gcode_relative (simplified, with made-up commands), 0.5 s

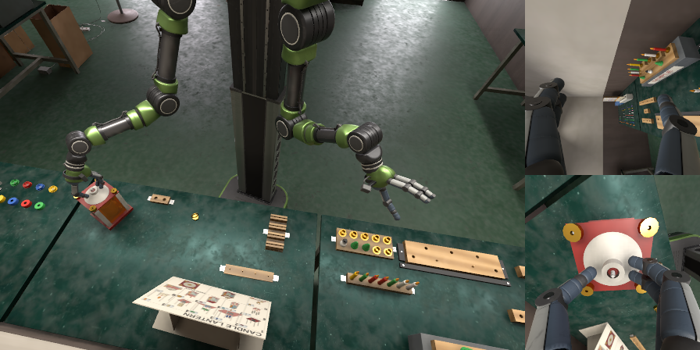R 565 -461 204, 0 1 -100, -99 15 0, 45, tips 0 -32 145, 12 30 147, -12 30 147. L 339 664 512, 49 86 -14, -8 -12 -99, 126, tips 0 75 145, 12 -74 147, -12 -74 147. Base. Camera 852 406 1176, -54 -21 -81, -39 92 3

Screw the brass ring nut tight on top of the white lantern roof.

T1 G91 G1 X10.1 Y13.7 Z34.8 A0.0 B0.0 C10.2 S45.3
